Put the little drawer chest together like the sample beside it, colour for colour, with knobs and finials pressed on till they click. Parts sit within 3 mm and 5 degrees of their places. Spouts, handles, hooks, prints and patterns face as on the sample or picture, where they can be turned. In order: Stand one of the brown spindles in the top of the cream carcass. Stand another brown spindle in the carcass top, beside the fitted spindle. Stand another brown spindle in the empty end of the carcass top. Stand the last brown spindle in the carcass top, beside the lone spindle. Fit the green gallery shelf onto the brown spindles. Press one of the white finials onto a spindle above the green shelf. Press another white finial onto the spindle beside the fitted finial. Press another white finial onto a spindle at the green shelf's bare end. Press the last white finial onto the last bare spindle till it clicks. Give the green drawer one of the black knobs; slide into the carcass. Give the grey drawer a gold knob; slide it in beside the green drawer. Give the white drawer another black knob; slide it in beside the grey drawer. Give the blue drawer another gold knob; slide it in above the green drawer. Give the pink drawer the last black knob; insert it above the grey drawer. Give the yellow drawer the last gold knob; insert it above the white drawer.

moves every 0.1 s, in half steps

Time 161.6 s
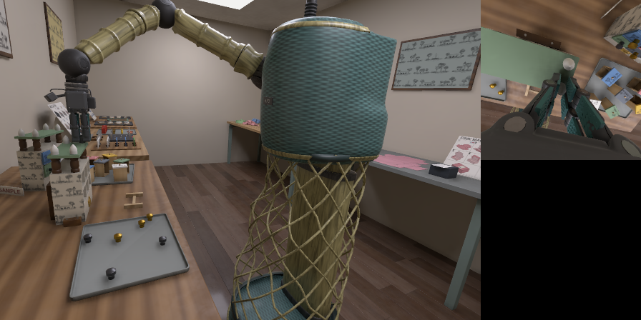C514 R369537461500600500459500591013e414414551

R501508498
R503512500
R502520501
R502522501
R502524501
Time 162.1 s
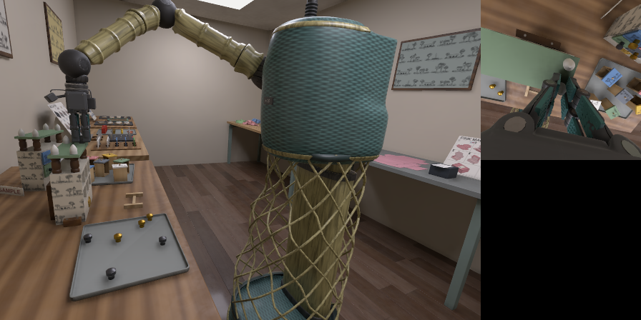C514 R369538461500600500460500591013e414415551

R502526501
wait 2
R502522501
R502516501
R502510501
R503504500
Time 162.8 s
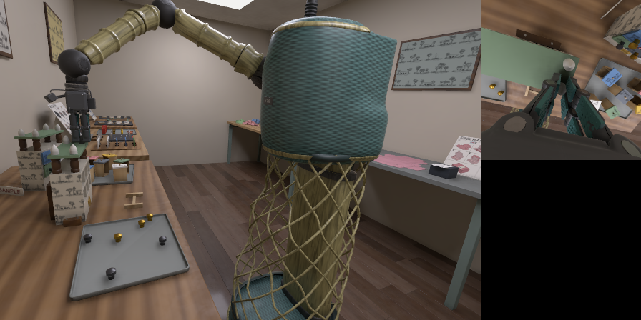C514 R369538461500600500460500591013e414414551

R503498500
R503496500
R503494500
hold
R500494500
hold
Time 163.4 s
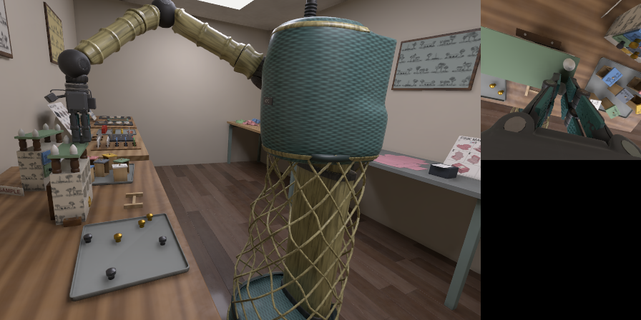C514 R369538461500600500459500591013e414414551

hold
R501494498500500500521
hold
hold
R502502501
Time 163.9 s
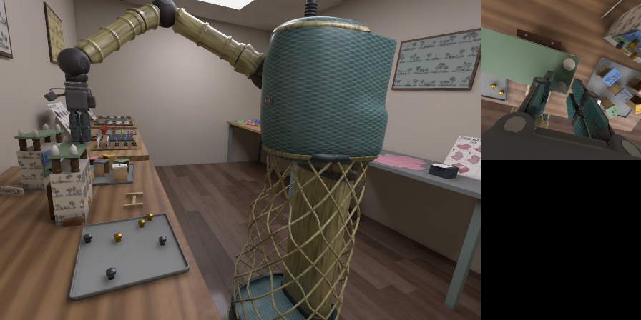C514 R369537461500600500459500591034e414414551

hold
R500492500e499500507
R504482498e502494510
R511466496e509482507
R520456491500498500500e513474506
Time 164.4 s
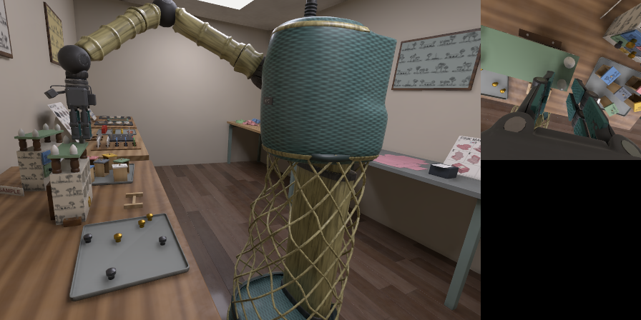C514 R370533461500600500459500591034e415412552

R537452479e517468501
R556458468499496502500e519464492
R574476459499494502500e516470480
R586498453500494500500e513478467
R590520449498494499500e511488455
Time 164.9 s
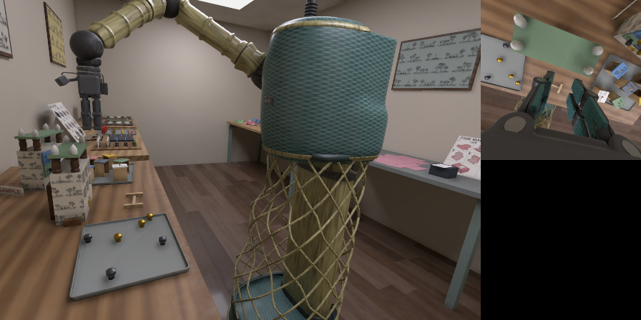C514 R386525452499600499456500590034e419404548

R588532448498492499500e507494447
R585538445500490497500e505502440
R582542443500490497500e503510433
R574548439500488500500e502518427
R565554434500486500500e501526422
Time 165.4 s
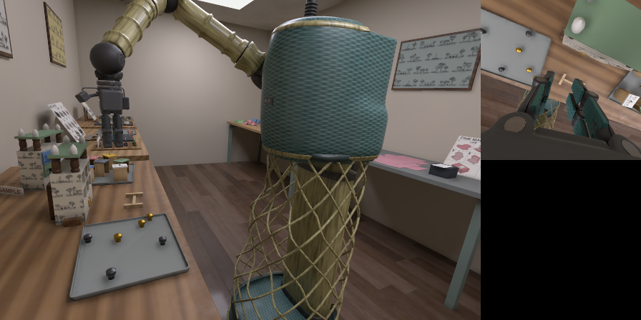C514 R409536436500600499448501585034e421405531

R547560428500488497500e499540418
R528562423500488497500e497550418
R510564421500486500500e494562421
R497566418500488500500e494570424
R487566418500488500500e498576426
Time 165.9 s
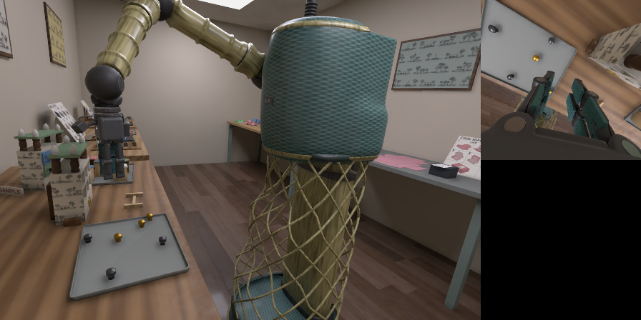C514 R415553415502600500438501578034e420420508

R480568420499490502500e499580430
R475570429499492502500e502580437
R476570440498494503500e504574444
R481562457498496503500e504562457
R487552472e502550471
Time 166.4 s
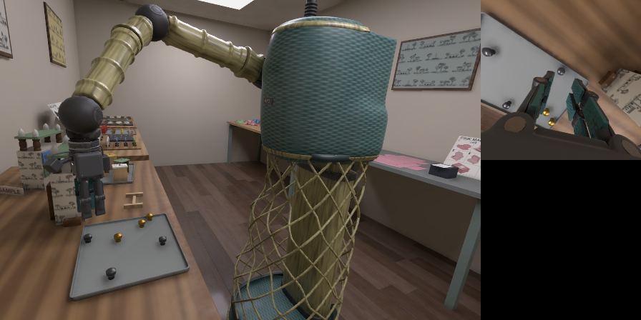C514 R410572397501600500432500574034e420441491

R491536485499498502500e501534483
R495522493e501518493
hold
hold
hold
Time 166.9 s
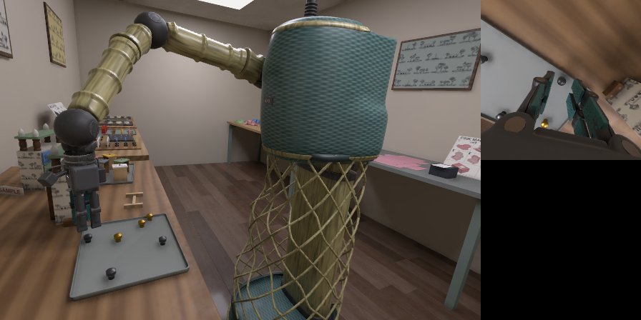C514 R408577395500600500432500573034e421446489

hold
hold
hold
R500512500
R499524502
R499536502
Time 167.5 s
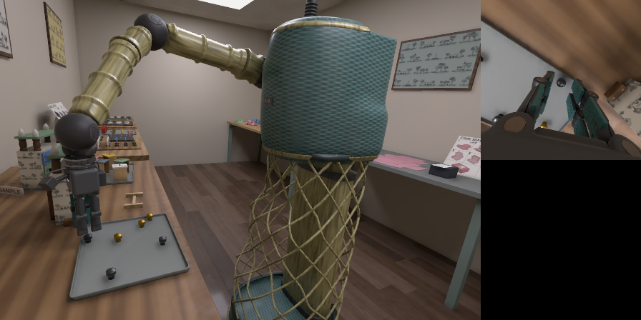C514 R408581396500600500432500573034e421447488

R499540502
R500534500
R500520500e498516499
R502510501e497512500
hold
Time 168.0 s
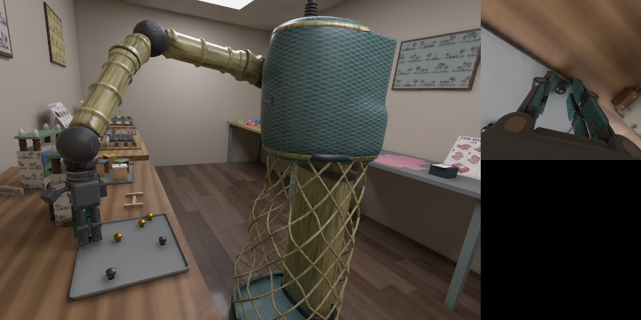C514 R408588396500600500432500573034e420453487

R501500498
hold
hold
hold
R500498500500500500466
hold
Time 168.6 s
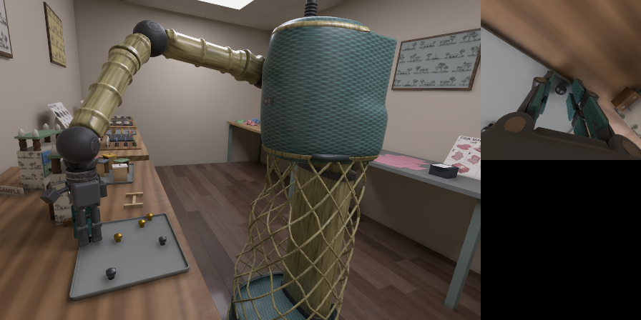C514 R408588396500600500432500573034e420453487

R500500500
hold
hold
hold
hold
R500492500
